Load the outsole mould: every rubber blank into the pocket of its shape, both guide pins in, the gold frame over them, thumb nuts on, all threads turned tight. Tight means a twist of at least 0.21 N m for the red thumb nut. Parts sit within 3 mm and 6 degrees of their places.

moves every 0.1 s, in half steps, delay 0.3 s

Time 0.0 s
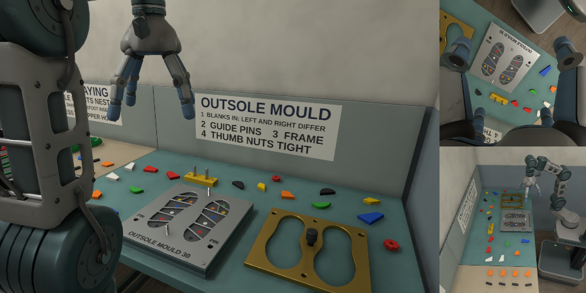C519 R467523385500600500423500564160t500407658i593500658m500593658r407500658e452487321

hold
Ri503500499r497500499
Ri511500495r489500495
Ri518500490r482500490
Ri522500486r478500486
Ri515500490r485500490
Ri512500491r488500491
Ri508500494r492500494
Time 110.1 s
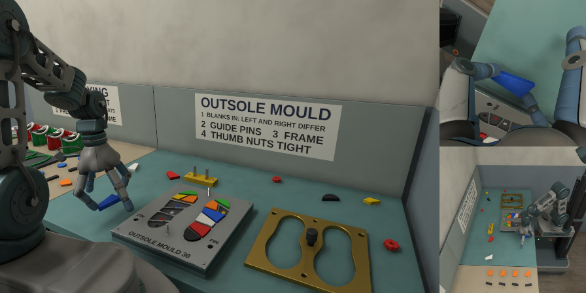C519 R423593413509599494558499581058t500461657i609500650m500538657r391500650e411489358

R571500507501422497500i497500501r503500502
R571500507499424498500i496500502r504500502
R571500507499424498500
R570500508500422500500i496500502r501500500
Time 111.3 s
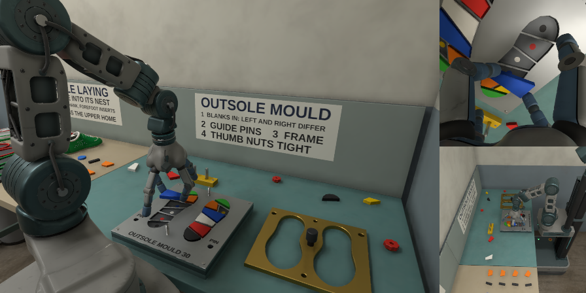C519 R467592419505599510415500552058t500461657i597500656m500538657r402500656e425487365

R500500500500500500500
hold
hold
R498504501495500503500
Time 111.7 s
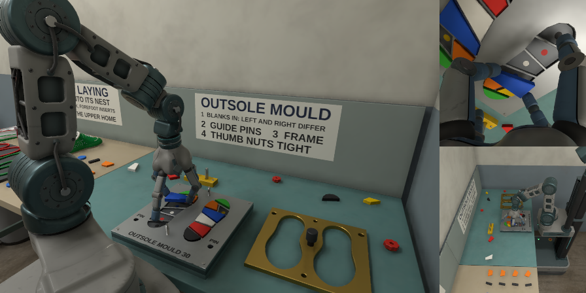C519 R469594419505599511411500545058t500461657i597500656m500538657r403500656e428487367

R498508501489500505500
R502512504485500507500
R501514502487500506500
R501512502493500503500
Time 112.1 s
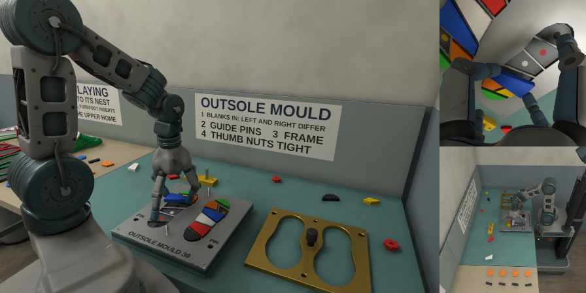C519 R468595419504600508411500545058t500461657i597500656m500538657r403500656e428488368

R500508500t500505499m500491498
R502504499t500502500m500497500
Rt500499500m500501500
Rt500497500m500503500
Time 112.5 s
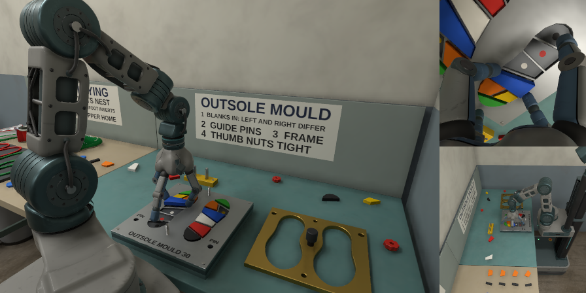C519 R468597419500600500411500545058t500461657i597500656m500538657r403500656e432489374

Rt500496500m500504500
hold
Rt500499500
Ri503500498m500502500r497500498
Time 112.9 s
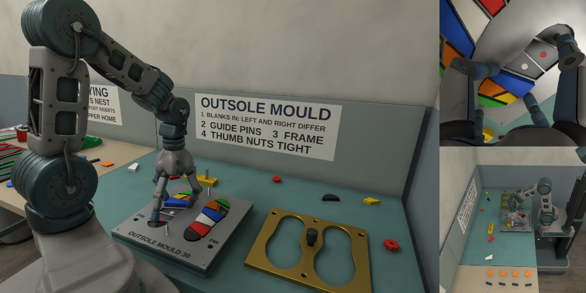C519 R469598419500600500411500545063t500458657i597500656m500540657r403500656e433489374

Rt500499500i514500492m500502500r485500492
Ri515500491m500502500r483500490
R499496503i515500491r484500490
R498486510498502501500i513500491m500501500r491500493
R494474525500506500500i513500490m500499500r489500491
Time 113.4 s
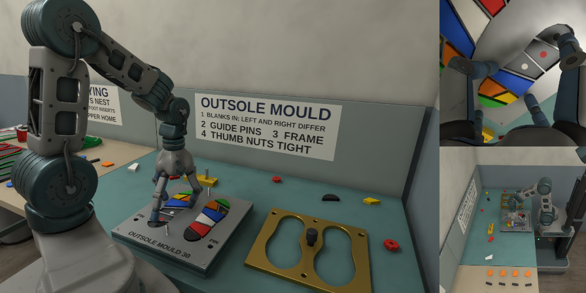C519 R469598419500600500411500545068t500456657i601500654m500544657r398500654e433489374

R486474555500516500500t500503500i507500494m500494499r493500494
R479480584500524500500t500499501i505500496m500499500r494500495
R476490606501528502500t500503500i501500499m500495499r498500498
R472496612501530502500t500500501i502500499m500502500r498500498
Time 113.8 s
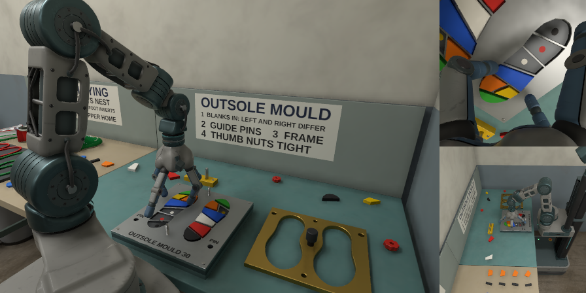C519 R468595422500600500412500547070t500456657i619500642m500545657r382500643e432489374

R471500615500532500500t500501500
R471502615502532499500
R473504614503530501500
R473506609503528501500
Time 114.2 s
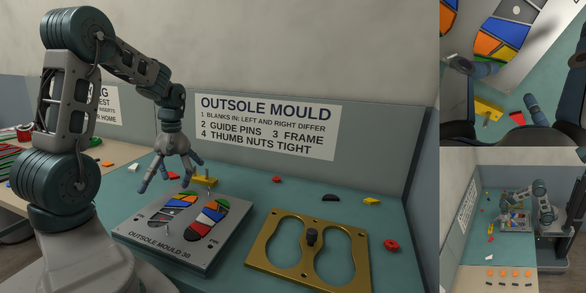C519 R463592442500600499423500564064t500457657i623500639m500541657r377500639e435492386

R477520599503526501500
R479534583503522501500
R488540554503514501500
R496538526503508501500e500530524
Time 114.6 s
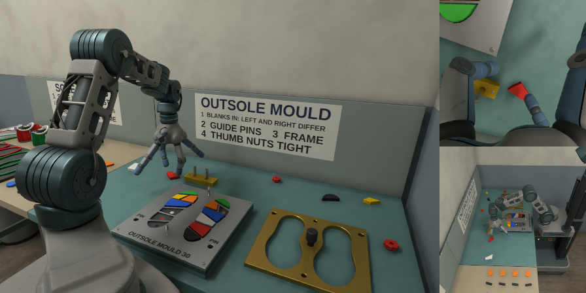C519 R457593466500600499439501579067t500457657i624500638m500543657r376500638e438500403

R501522506
R500506500502500499500
R502500499
hold
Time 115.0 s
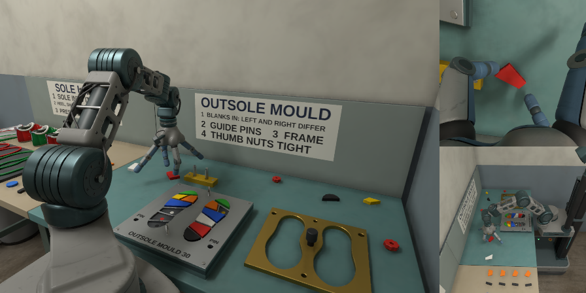C519 R453600479500600499449501586067t500457657i624500638m500543657r376500638e439509413

R500502500t500503500m500496500
R502510499t500503499i499500501r501500501
R502520499500498500500t500503500i499500500r501500500
R502522499t500503500m500497500r501500501
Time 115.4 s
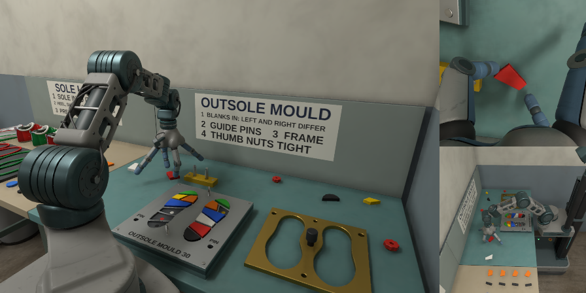C519 R453601479500600500449500586067t500457657i624500638m500543657r376500638e438509413

R500516500t500503501i501500499m500497501r499500500
R500508500t500504500m500496500
Rt500504500m500496500
R500502500t500503499i499500501m500497499
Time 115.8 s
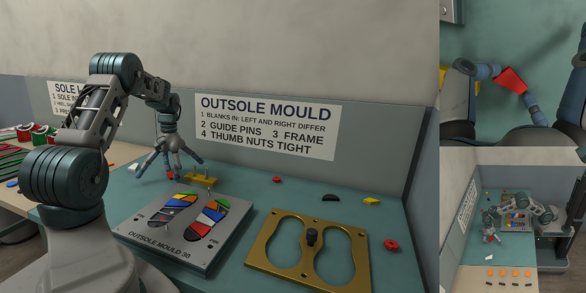C519 R454605479500600500449500586058t500462657i623500638m500539657r377500638e439510414

Rt500505498i496500504m500492498r502500502
Rt500508497i493500506m500488496r506500506
R502498499m500488496r507500506
R501482497500502500500i493500505r507500506
R501460493500506500500i493500505r507500505
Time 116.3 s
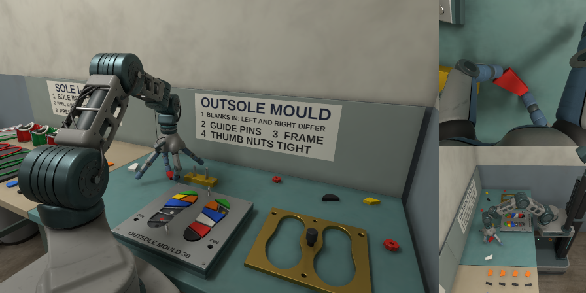C519 R454605479500600500449500586052t500465657i623500639m500536657r376500638e439511415

R503438477500520500500i493500505r507500505
R503426459500538500500i493500505r507500505
R505438438500556500500i493500505r507500505
R507460424498570501500i493500504r507500505
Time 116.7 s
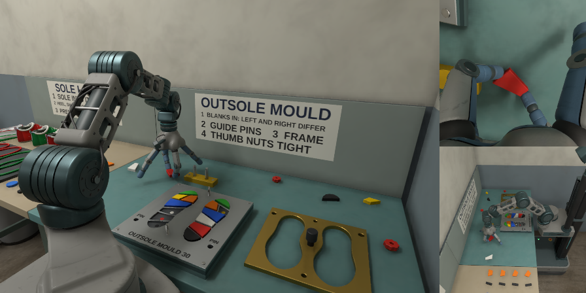C519 R454601478500600500450500587049t500466656i615500645m500534656r384500645e438509413

R509482419498576501500i493500504r505500503
R511494418498576501500i493500504r501500501
R508498417498576501500i493500504r499500499
R508500417498578501500r500500499
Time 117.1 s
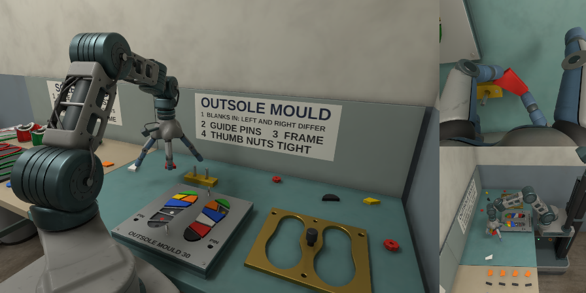C519 R455589466500600501487499599049t500466656i607500651m500534656r392500651e436499401

R508500417498578501500i497500501r498500499
R509500419497576499500r499500499
R509500419497576499500i499500500r503500501
R509500419500576500500r502500501
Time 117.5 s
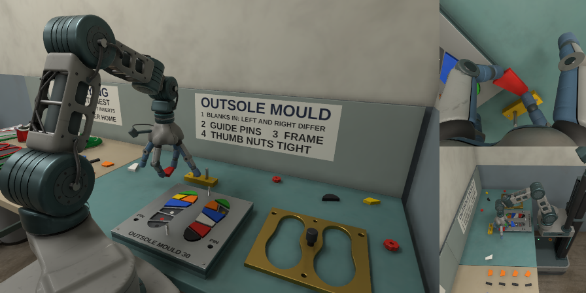C519 R457588448500600501543500590049t500466656i599500655m500534656r394500652e432493387

R508498417500576500500r504500502
R506500418498576501500r505500503
R506504418498576501500
R509508419498576501500
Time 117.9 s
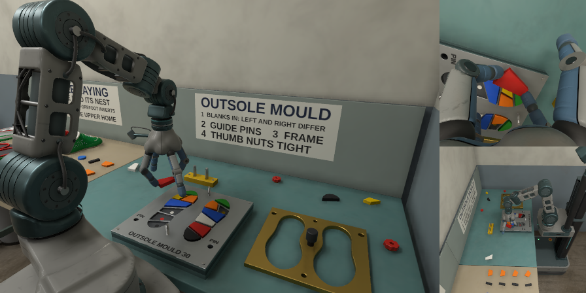C519 R459588431500600501585500552049t500466656i597500656m500534656r395500652e428489374

R509520423497570499500
R507534433497560499500
R504538461498538501500
R501530484500516500500
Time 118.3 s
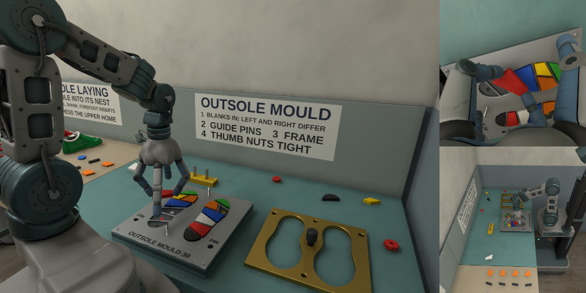C519 R460589413500600501600500498049t500466656i597500656m500534656r400500655e423487363

R501518497
hold
hold
hold
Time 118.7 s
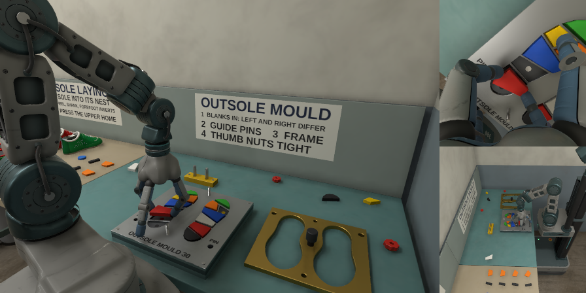C519 R461596404500600500595500468049t500466656i597500656m500534656r400500655e422487362

hold
hold
R500498500
hold
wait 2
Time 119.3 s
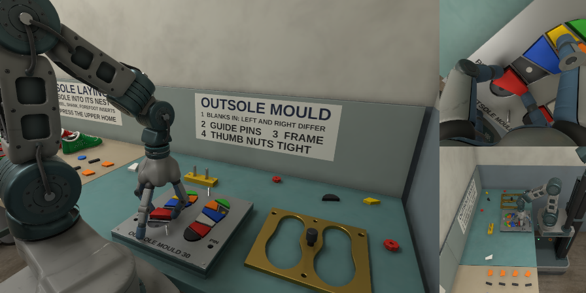C519 R461597404500600500595500468049t500466656i597500656m500534656r400500655e423487362

R498502501500502500500
R496502502
R496502502500502500500
R500502500t500505499m500492498
R500502500t500502499m500497499
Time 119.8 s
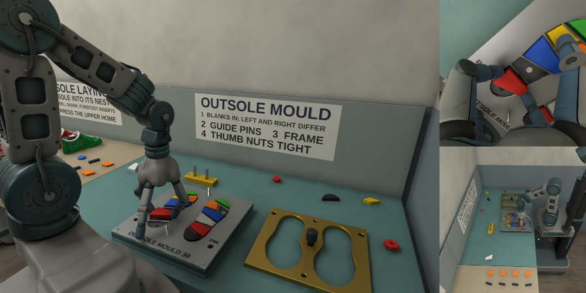C519 R461597404500600500595500468049t500466656i597500656m500534656r400500655e423487362

R500502500t500499500m500501500
Rt500497500m500503500
Rt500497500m500503500
hold
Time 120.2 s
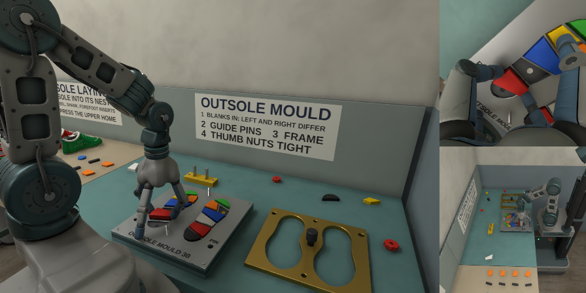C519 R461598404500600500594500467050t500466656i597500656m500535657r400500655e423487362

hold
Rt500499500
hold
hold
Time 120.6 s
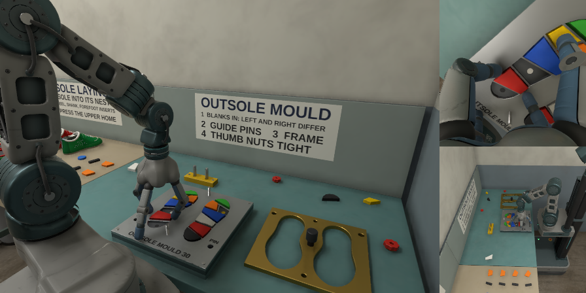C519 R461598404500600500594500467056t500463656i597500656m500538657r400500655e423487362

R503496501
R512484503
R528474507498496501500t500498500i505500498m500503500r496500498
R560474516498492501500t500497500i514500492r487500492
R591482526500488500500t500497501i515500491m500504501r483500489
R611490530500486500500t500498501i514500491r484500489e567514551
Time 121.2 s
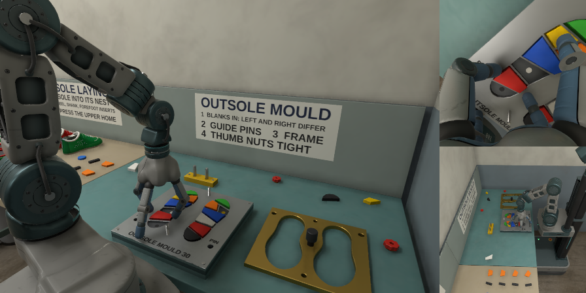C519 R462596404500600500594500467057t500462657i597500656m500538657r400500655e423487362

R617496530500486500500t500498501i512500491r490500492e578518554
R618500532500486500500i510500493m500501500r493500494e584520554
R620500531502486499500i508500494r494500495e590520551
R621502533502484499500i505500496e590526547
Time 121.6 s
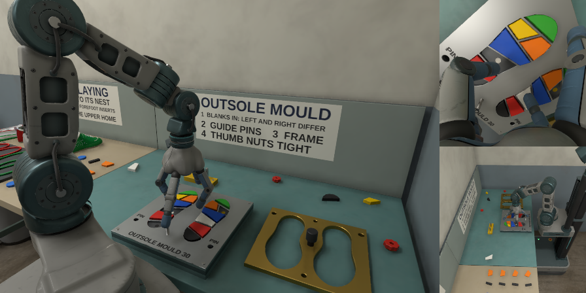C519 R479592409500600500597500475064t500459657i612500648m500541657r385500646e432488370

R619500533501484497500i503500497
R618500532501486497500
R618500532502486499500
R619502533502484499500
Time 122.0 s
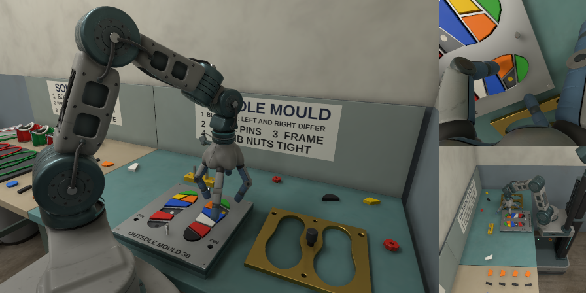C519 R504592416499600500599501486066t500458658i623500639m500542658r377500639e451493381

R619502533502484499500
R618500532501486497500
R620500531501486497500
R619500533502484499500
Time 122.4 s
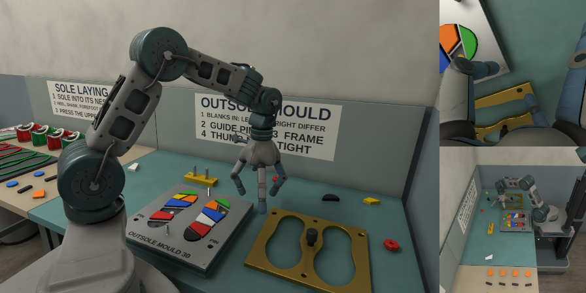C519 R530592423499600500600501498066t500458658i624500638m500542657r376500639e472500390

R619500533502484499500
R618502532502486499500
R615506531502486499500
R606518528501486497500
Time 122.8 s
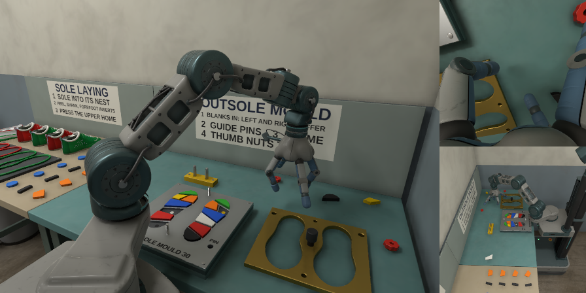C519 R555592430499600499600501509066t500458658i624500638m500542657r376500639e494510396

R590532524501488497500
R557540518
R528540509502498499500
R507522506
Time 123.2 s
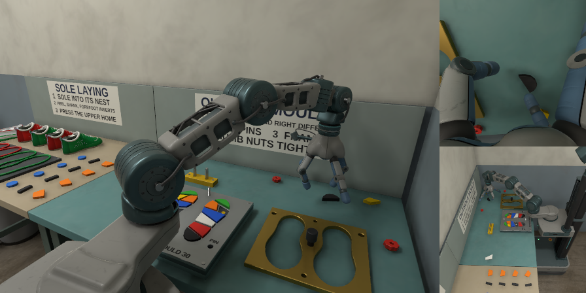C519 R579594436499600499598501520066t500458658i624500638m500542657r376500639e518526400

hold
hold
hold
R498512501t500501500m500499500
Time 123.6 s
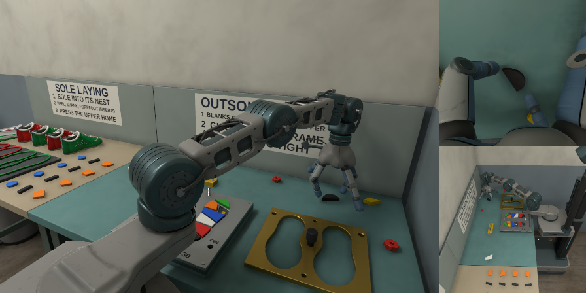C519 R587601439499600499597501523066t500458658i624500638m500542657r376500639e527536399

R498522501t500504499i499500501m500494499
R498522501t500503500i500500499m500496500
R500516500t500503499i499500500m500495499
Rt500504500i501500499m500497500
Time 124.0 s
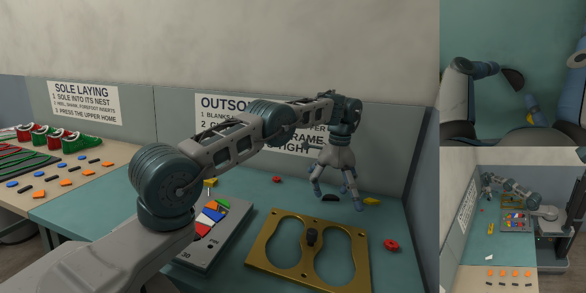C519 R587602439500600500597500523066t500458658i624500638m500542657r376500639e527536399

R500502500t500504500m500496500
Rt500504501
Rt500501500m500499500
Rt500503499i497500503m500494499r501500501
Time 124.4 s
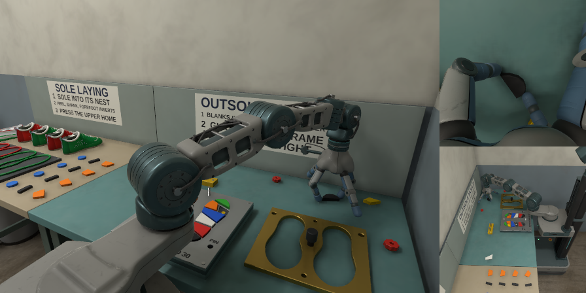C519 R587605439500600500597500523056t500462657i623500638m500537657r376500639e527537400

R500502500t500506498i493500506m500489497r504500504
Rt500507497m500488496r507500506
R500498500t500508497i493500506m500488496r507500506
R497482499500498500500i493500505r507500506
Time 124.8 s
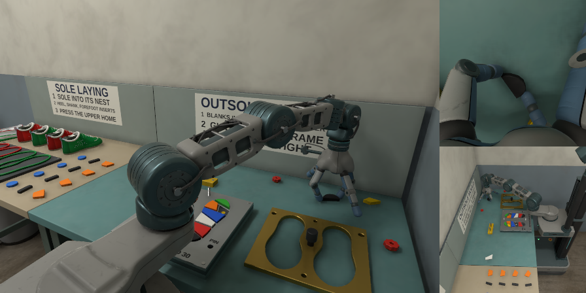C519 R587605439500600500597500523051t500465657i623500639m500535657r377500639e527537400

R491464495500494500500t500507498i493500505r507500505e487480500
R472446482500476500500i493500505r506500504e462454498
R453440469500456500500i493500505r505500504
R432454457500440500500i493500505r507500504
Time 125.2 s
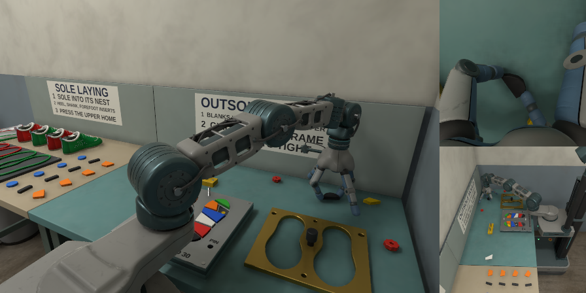C519 R587603439500600500597500524048t500467656i614500646m500533657r385500646e526536400

R418476447500430500500
R413490445498426501500
R413496445498424501500i500500499r505500503
R413500445498424501500i501500499r506500503
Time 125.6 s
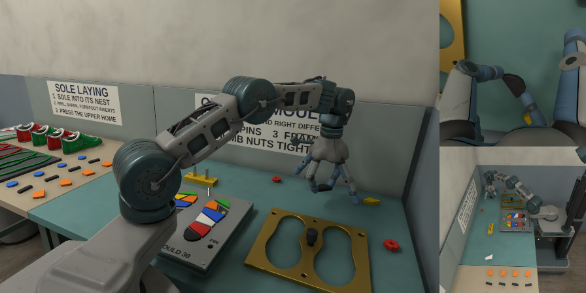C519 R576593431500600501583499556047t500467656i607500652m500533657r393500651e515522398

R413500445498424501500i499500500
R413498445498426501500i495500502
R412500448498426501500r503500501
R406500453498426501500i495500503
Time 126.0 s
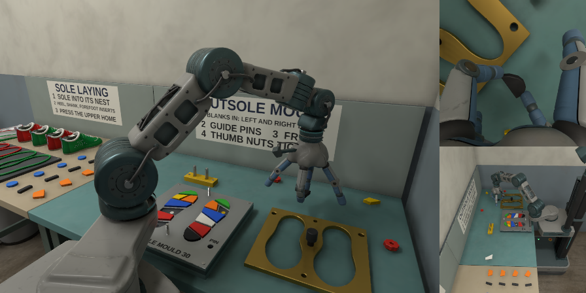C519 R557592420500600501541499591047t500467656i605500652m500533657r399500654e496508392

R399500458498426501500i496500502e413468474
R392498466498426501500e407472475
R387498475498428501500
R383500481498430501500
